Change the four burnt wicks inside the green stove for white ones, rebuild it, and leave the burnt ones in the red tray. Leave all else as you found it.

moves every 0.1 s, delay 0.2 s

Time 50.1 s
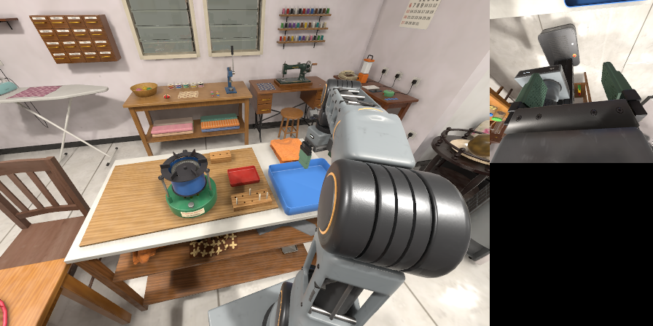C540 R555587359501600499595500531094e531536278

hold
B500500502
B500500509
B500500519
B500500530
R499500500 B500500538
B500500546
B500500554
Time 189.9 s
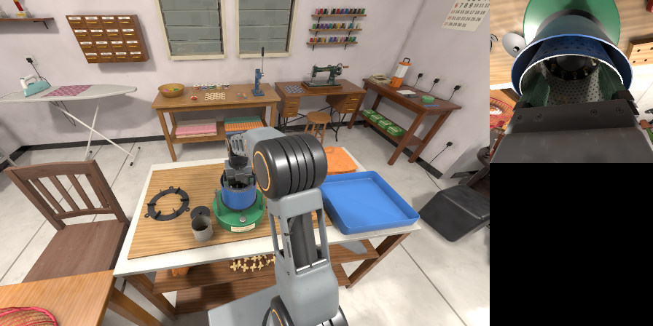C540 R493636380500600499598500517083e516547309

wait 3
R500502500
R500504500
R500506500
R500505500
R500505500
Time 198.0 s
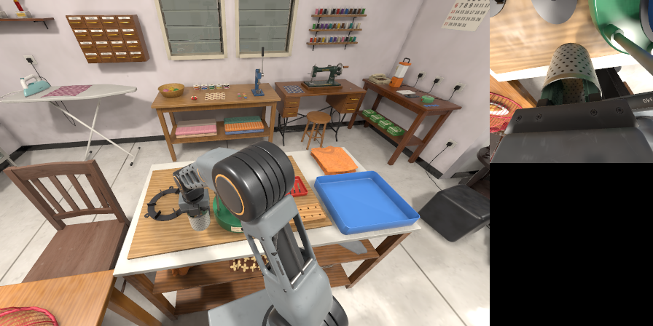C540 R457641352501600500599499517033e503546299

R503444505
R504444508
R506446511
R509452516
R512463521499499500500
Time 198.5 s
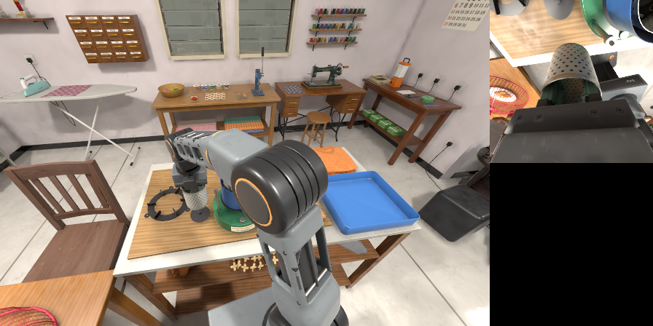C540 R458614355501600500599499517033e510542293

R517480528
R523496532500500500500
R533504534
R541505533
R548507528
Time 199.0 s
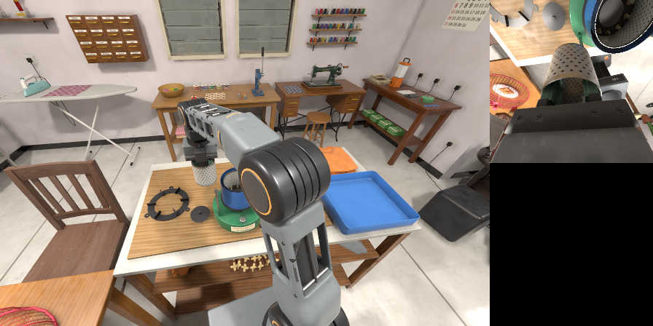C540 R468602368501600499599499517033e512543297

R549511522
R541522514
R530533509
R515540505
R505543502
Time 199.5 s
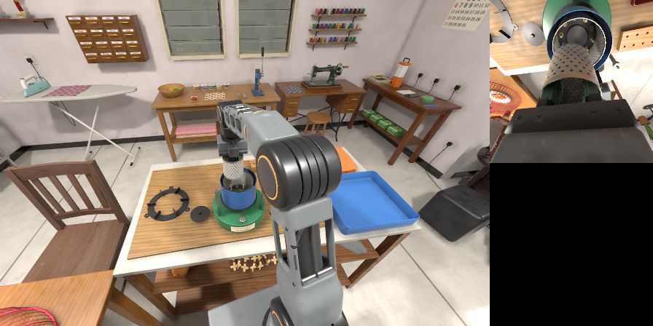C540 R492612380500600499599500517033e518544303

R501543499
R500540499
R500530500
R500520500
R500509500
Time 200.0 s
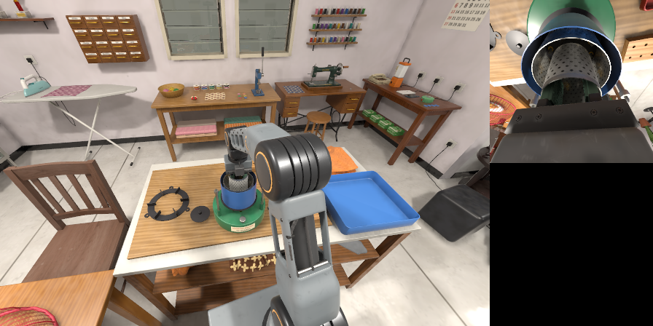C540 R493633381501600499598499517033e516547308

hold
hold
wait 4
R500504499
R500508499
R501510500
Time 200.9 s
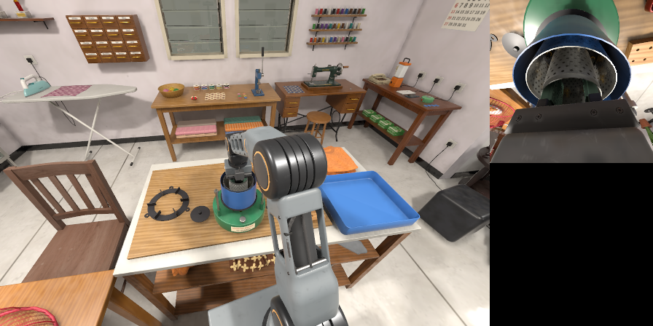C540 R493635381501600499598499517033e516547309

R501510500
R500510500
R500508500
R500505500
R500501500
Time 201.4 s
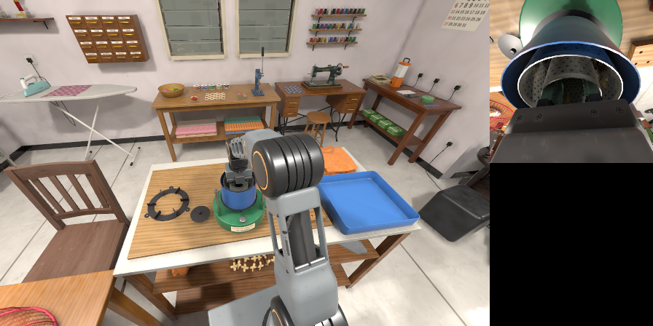C540 R493640380501600499598499517033e515549311

hold
R500501500500500500490
hold
hold
hold
hold
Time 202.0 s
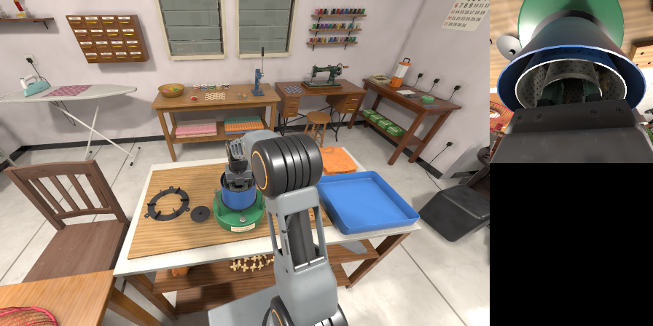C540 R493641381501600499598499517033e515549311

R500501500500501500497
hold
R500500500
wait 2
R500493500
R500485500500499500508
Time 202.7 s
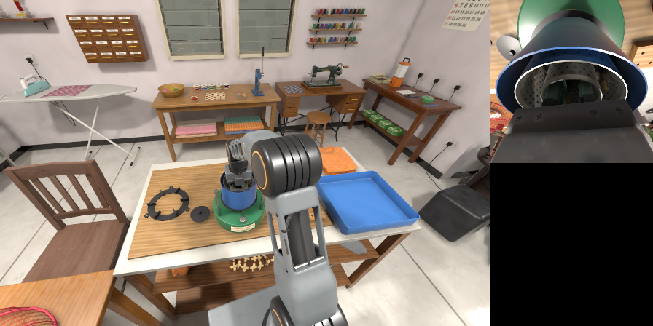C540 R493641380501600499599499517022e515549311

R500473500
R498465500
R489464499
R478471497
R463481496
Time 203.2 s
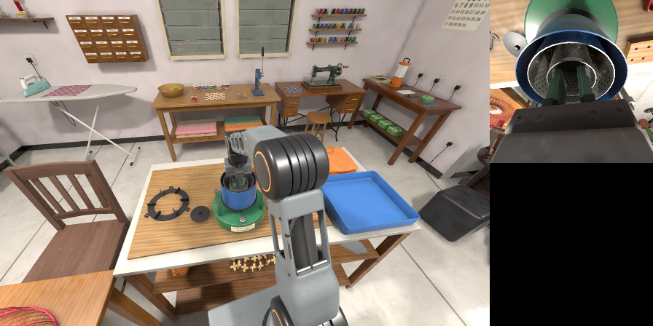C540 R493631380501600499598499517026e516546307

R452491494
R446501493
R446510493
R452522494
R458533495
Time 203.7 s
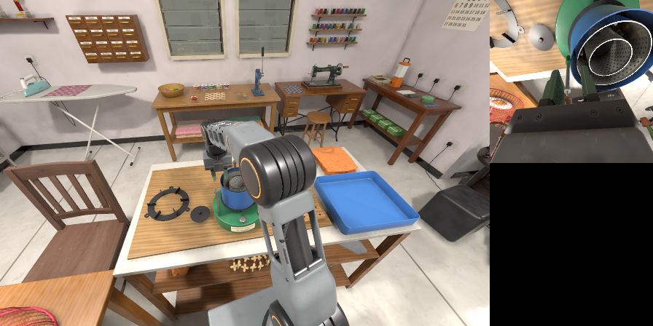C540 R473622378501600499598499517030e510548307

R467543496
R476549497
R484553498
R489554499
R494551499
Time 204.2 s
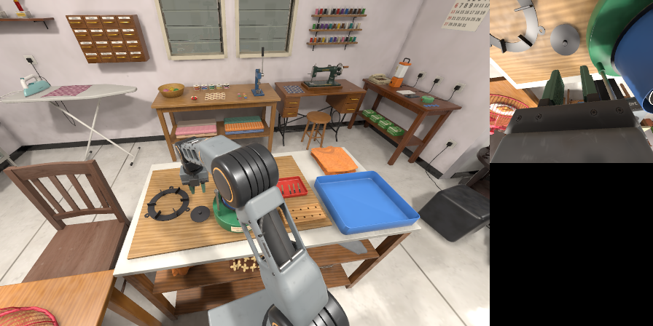C540 R452643376502600499598499517030e496559315

R497546499
R499533500
R500520500
R501508500
R501503500
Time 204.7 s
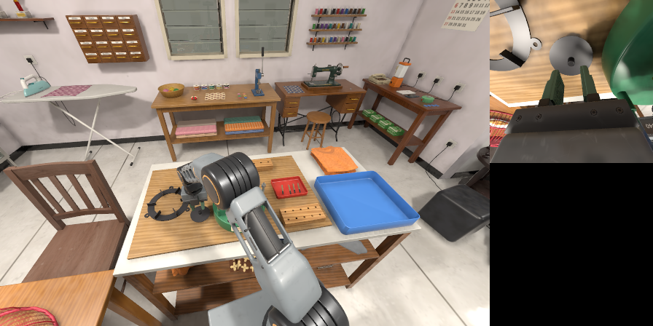C540 R449665375501600499598499517030e491567320

hold
hold
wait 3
R500503500
R500508500
R500515500
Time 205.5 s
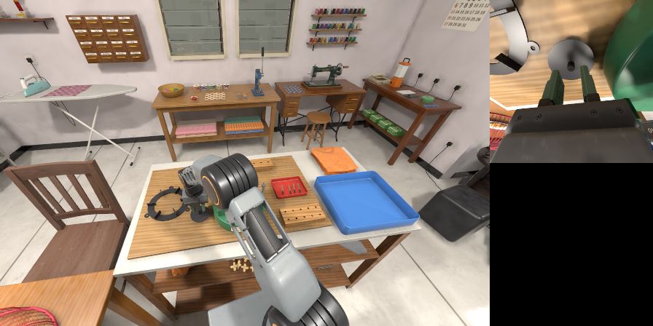C540 R449667375501600499598499517030e490568321

R500518500
R499515500
R500510500
R500505500
hold
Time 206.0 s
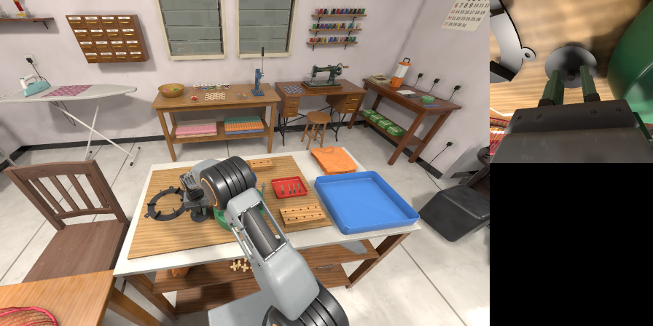C540 R449674375501600499598499518030e489572323

hold
R500500500500501500480
hold
hold
hold
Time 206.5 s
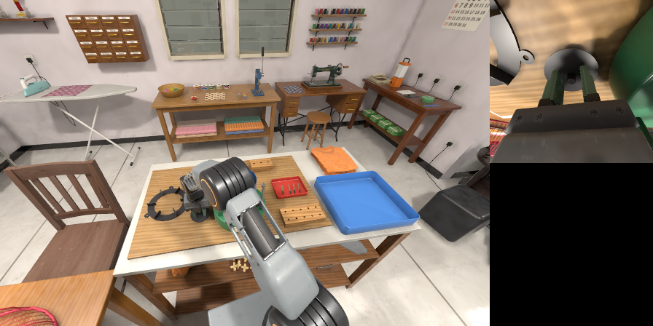C540 R449676375501600499599499517030e489573323

hold
hold
hold
hold
hold
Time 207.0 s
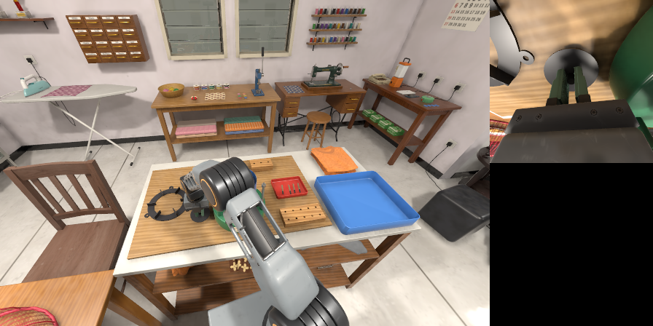C540 R449676375501600499599499517013e489573323

hold
R500496500
R500491500
R500483500
R500478500
R500480500
R500486500
R500492500
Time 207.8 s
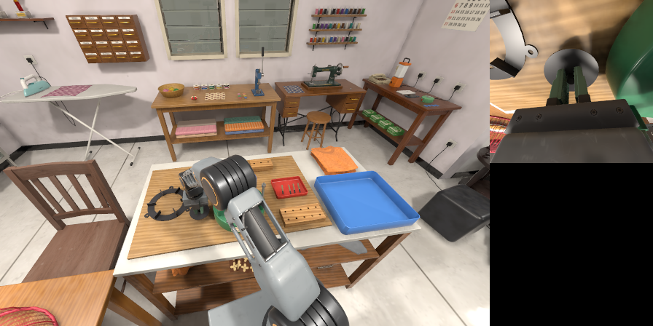C540 R449670375501600499599499517013e490569321

hold
hold
hold
R500494500
R500486500
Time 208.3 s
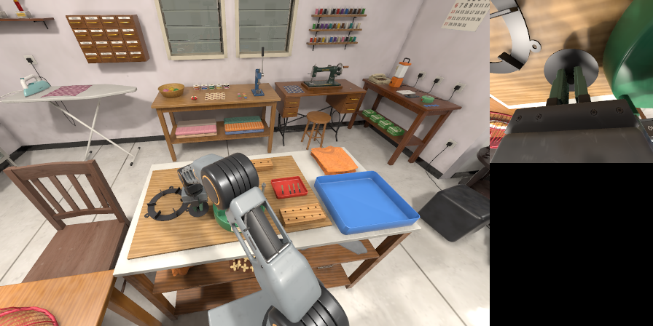C540 R449666375501600499599499517013e491568320

R501472500
R502461500
R504452501
R506448501
R510447501
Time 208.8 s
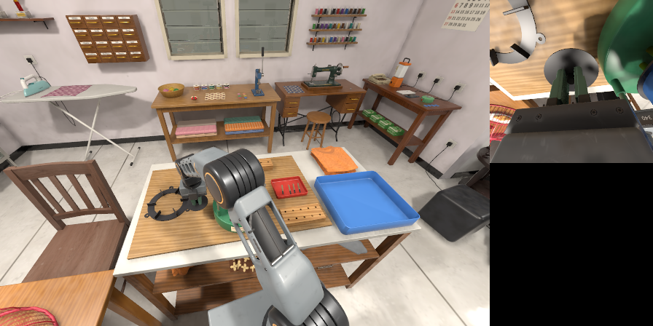C540 R450650375501600500599499517013e495561316

R515447502500499500500
R522451503
R529456504
R539467505
R547478506
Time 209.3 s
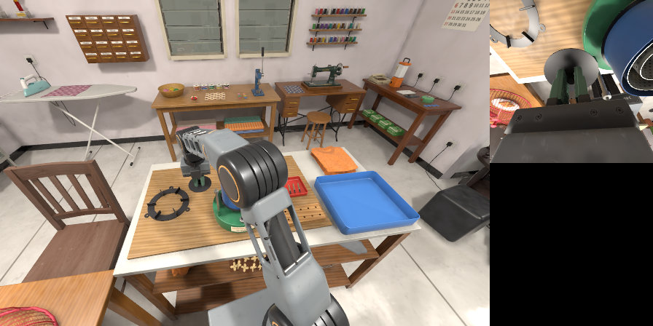C540 R458626376501600500598499517013e502552310

R552490506
R553498506
R549506506
R541511505
R526513503
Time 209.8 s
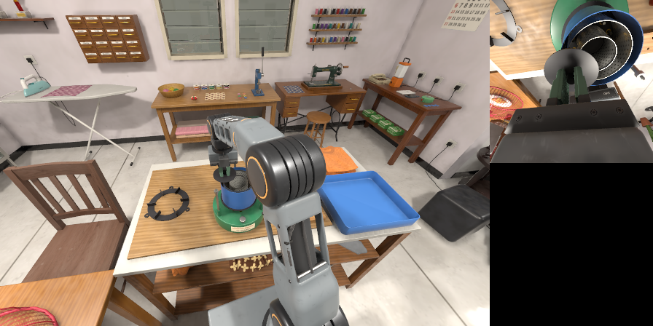C540 R486619380500600499598500517013e515545304

R513512502
R504508501
hold
hold
hold
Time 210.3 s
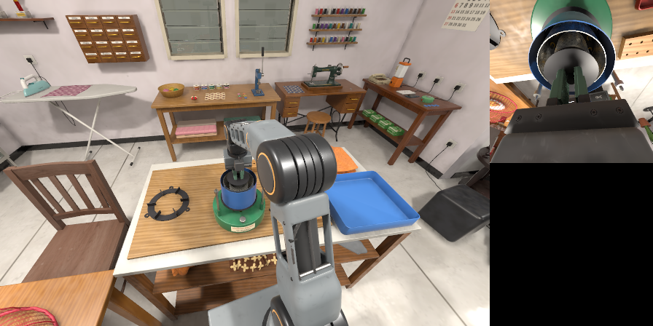C540 R493623380501600499598499517013e517545305

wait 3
R500503500
R500507500
R500510500
R500510500500501500500
R501509500
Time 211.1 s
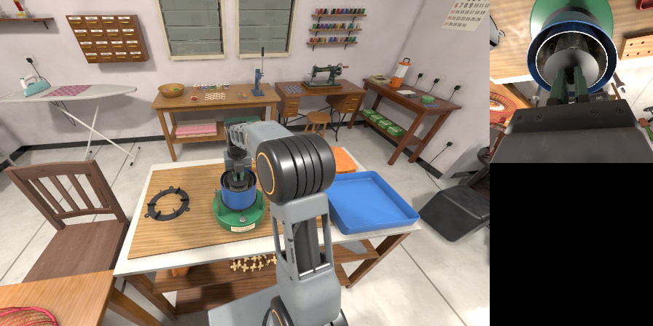C540 R493625380501600499598499517013e517545305

R501508500500500500517
R500505500
hold
R500501500
hold
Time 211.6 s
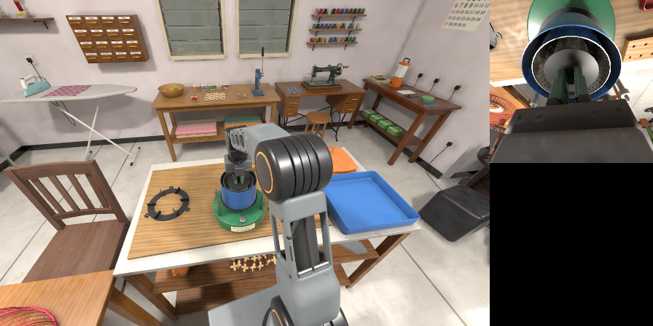C540 R493629380501600499599499517013e517546307

hold
hold
hold
R500494500
R499487500500499500492
R494480500500496500500
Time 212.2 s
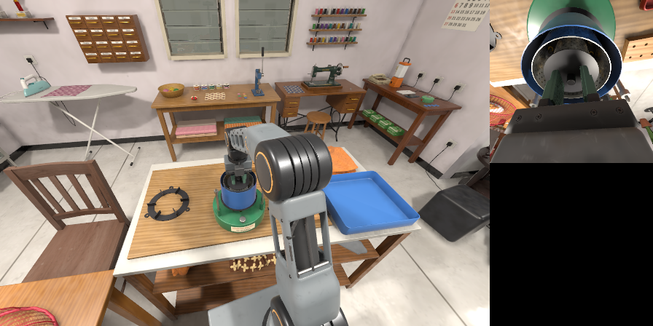C540 R493629380501600499599499517030e517546307

R486479499500493500500
R471485499500491500500
R457495498500491500500
R449505497500492500500
R447511497500493500500
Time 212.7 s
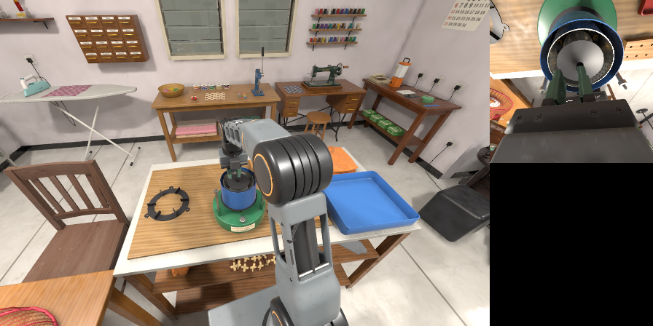C540 R484621380501600499596499527022e513546306

R448515497500493500500
R448518497500494501500
R448520497500494501500
R449522497500494501500
R451525498500493500500
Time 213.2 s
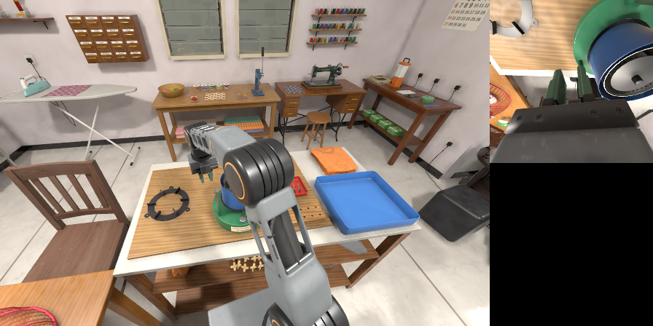C540 R457627379501600500592499539022e500555312

R453529498500493500500
R456534498500492501500
R461538498500492501500
R467542498500491501500
R473547499500491501500
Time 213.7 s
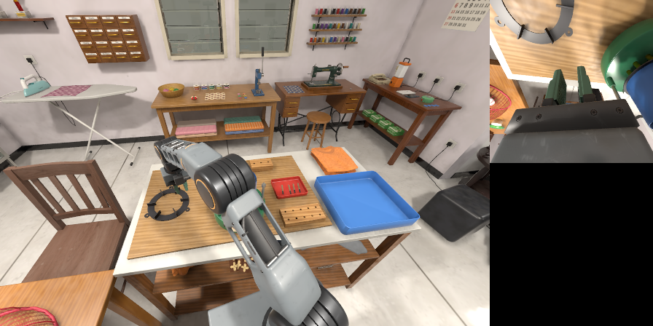C540 R432642378501600499586499551022e485571318

R481547499501492501500
R489543500501493500500
R495532500500494500500
R499520501
R500508501500499501500
